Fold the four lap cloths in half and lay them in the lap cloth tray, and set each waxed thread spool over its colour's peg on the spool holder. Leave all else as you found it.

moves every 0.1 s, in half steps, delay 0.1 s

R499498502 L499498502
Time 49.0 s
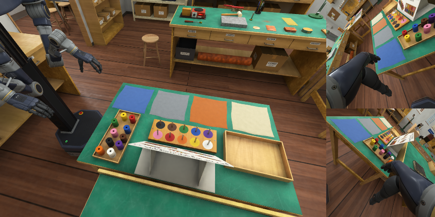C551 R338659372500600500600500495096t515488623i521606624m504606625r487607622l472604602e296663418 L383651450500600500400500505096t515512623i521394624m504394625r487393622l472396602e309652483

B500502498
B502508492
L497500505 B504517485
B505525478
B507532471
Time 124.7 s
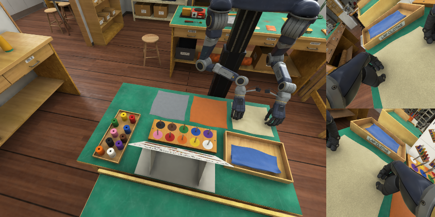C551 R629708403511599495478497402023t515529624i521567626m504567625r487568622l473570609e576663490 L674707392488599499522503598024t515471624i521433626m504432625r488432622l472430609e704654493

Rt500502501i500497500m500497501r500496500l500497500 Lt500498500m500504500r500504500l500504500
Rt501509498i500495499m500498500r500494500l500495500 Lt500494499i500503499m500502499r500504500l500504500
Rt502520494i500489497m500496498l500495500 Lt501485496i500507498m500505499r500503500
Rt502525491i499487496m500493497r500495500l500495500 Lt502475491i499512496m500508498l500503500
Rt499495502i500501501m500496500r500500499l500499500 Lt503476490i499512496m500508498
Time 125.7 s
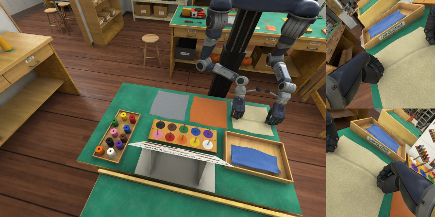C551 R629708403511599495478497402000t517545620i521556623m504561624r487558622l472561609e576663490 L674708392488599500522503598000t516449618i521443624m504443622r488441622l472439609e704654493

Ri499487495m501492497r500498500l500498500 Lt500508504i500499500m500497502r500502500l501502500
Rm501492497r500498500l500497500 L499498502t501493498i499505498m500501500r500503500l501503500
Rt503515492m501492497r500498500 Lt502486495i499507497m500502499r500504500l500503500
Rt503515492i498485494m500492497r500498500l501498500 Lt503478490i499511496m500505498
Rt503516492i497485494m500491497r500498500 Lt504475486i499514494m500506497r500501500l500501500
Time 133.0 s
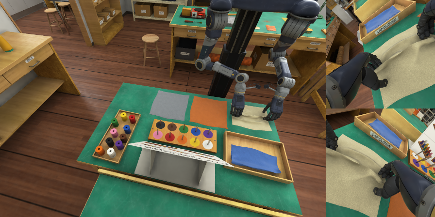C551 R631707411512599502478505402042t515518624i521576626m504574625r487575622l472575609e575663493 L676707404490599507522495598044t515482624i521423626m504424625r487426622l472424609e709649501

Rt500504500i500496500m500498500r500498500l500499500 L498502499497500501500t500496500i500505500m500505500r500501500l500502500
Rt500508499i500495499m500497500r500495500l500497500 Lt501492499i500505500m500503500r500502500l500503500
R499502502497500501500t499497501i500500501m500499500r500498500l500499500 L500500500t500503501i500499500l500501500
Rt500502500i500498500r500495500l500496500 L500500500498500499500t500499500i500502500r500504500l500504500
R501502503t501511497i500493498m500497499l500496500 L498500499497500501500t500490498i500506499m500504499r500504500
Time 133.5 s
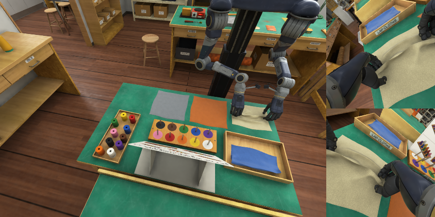C551 R631707411512599500478503402030t515526624i521570625m504571625r487570622l472571609e575663493 L676707404489599506522497598031t516474623i521429625m504427625r487430622l472428609e709649501

R500502500497500501500t500503501i500496500m500496501l500498500 L498500499497500501500t500497500i500504500m500504500l500504500
Rt500501501i500497501m500496501l500499500 L498500499497500501500i500504500m500504500r500502500
Rt499498502i500499501m500496501r500497500l500498500 L498500499497500501500t499501502i500502501m500504501r500503500l500503500
R501504503498500499500t500501500i500497500m500495500r500497500 L498500499497500501500i500503500m500504500l500503500
R501504503t501511497i500494498m500496499r500494500l500495500 Lt500497500i500504500m500505500r500504500l500504500
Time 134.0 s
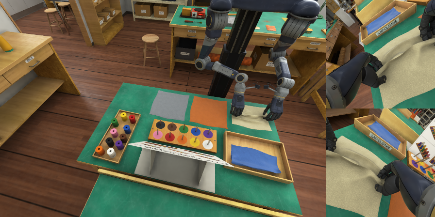C551 R631707410511599498478501402023t515529624i521565626m504568626r487566622l472568609e575663494 L676707403489599503522499598023t515471624i521434625m504432625r487434622l472432609e709649501

R501504503500500500500t500501500i500499500m500499500r500497500l500497500 L500500500t500497500i500504500m500505500
Rt500504499i500498499m500498499r500495499l500496500 L498500499t500496500i500504500m500505500r500504500l500504500
R501502503t501514495i500492498m500495498 L498500499t500496500i500504500m500505500
R499502502t503528488i499485495m500491497 L500500500t500495498i500503499m500502499r500505500l500505500
Rt503527487i499485494m500491497l501499500 L500500500t500499500i500501500m500502500r500502500l500503500
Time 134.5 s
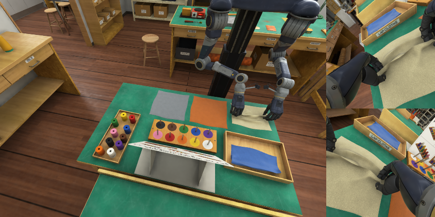C551 R631708410511599497478500402005t516541621i521557624m504564624r487561622l472562609e575663494 L676707402489599503522500598012t515466624i521440625m504438626r487440622l472438609e709649500

Rm500493498r500497500l501498500 L500500500t500496499i500502499m500502499r500504500l501504500
R498500499i500485494 L498500499t502484494i500508497m500505498
Rt503521489m501494498r500497500l500497500 L498500499t503472487i499515494m501508496
Rt503522489i500484494 Lt504472486i499515494m501508497
Ri499483494r500497500l500498500 L500500500
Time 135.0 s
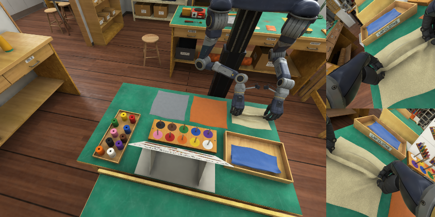C551 R630708409511599498479500402000t516544621i521558624m504559623r487558622l473559609e575663493 L676707401489599503522500598000t515457621i521443624m504442624r487444622l473443609e708650500

Rm500494499
Rt503523488i499482493m500493498l500499500 Lt504476487i499517493m500507497r500501500l500501500
Rr501497500l500498500 Lt504475487m500508497r500502500l500502500
Rt503524488i500482493
Rm500493498
Li501518493
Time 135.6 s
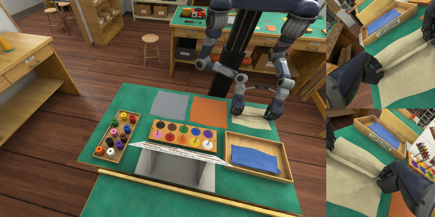C551 R630707409511599498478500402000t516544621i521558625m504558624r488556622l473556609e575663493 L676707401488599503522500598000t514456621i518442624m504443624r487446622l473445609e708650500

Rt503525487i499481492m500492497r500498499l500499500
Ri499480492r500498499
hold
Rt502526487r500498500 Lr500501500
Rl500499500
Rm501492497
R500496500m501491497r500499500 L499496502
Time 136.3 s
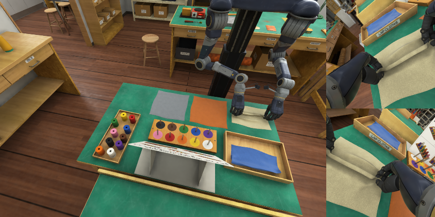C551 R630707409511599498478500402000t519544622i526558626m504558624r488553622l472555609e575663493 L676707401488599502522500598000t514456622i519443625m504443624r487447622l473445609e708650500

R500490500t500526486 L499488502
R500478500498500499500t500527486l500499500 L499478502497500501500
R499468502497500501500 L500468500t505474487i501518493l500501500
R500460504497500501500 L499460502497500501500
R501454503497500501500i493480491m500489495r500499500 L499454502497500501500m501508497
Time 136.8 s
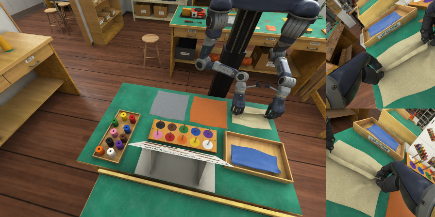C551 R630702409511599497478499402000t519544622i526557626m504559626r488552622l472553609e575663493 L676702401488599501522501598000t514456622i520443625m504443624r487447622l473445609e708649501

R498452499496500500500 L498452499497500501500t505474486i500519492r500501500l500501500
R498450496495500501500t501527485 L497452494496500500500t505474486m500509496e503500495
R496452495i500478491 L496452491496500500500i498519492
R495456493497500501500 L496456491497500501500m500509496
R492458486496500500500 L493458484497500501500m501509496l500501500
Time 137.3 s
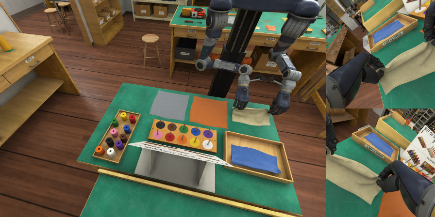C551 R630689408510599493478496402000t517544622i519559626m503556625r488551622l472553609e576663490 L675689399488599498522505598000t514453621i523443625m503444624r487448622l473446609e708650499

R489460480495500501500l500499500 L491458476495500501500i498519492
R487464474 L488462470t506476487r500501500
R486470469497500501500 L485468466497500501500i500520492
R485478466497500501500 L486478464496500500500
R483486465497500501500 L484488463i499520491
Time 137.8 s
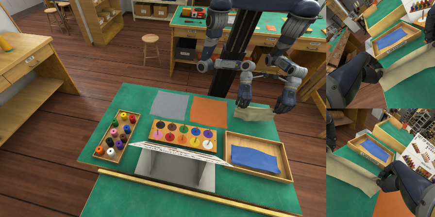C551 R628680402510599490478492403000t517544622i519559626m503556625r488551622l472552609e577663485 L672679392487599495522508597000t513453621i521443626m504443625r487449622l472447609e702656491

R482492464 L483492462t505476487i493516493m501511496r500501500l500501500
R480494463 L482492459i491514493
R481494461497500501500 L481494457497500501500m500511495
R480496458 L481496457i495517492
R479498460 L483496458i499519491
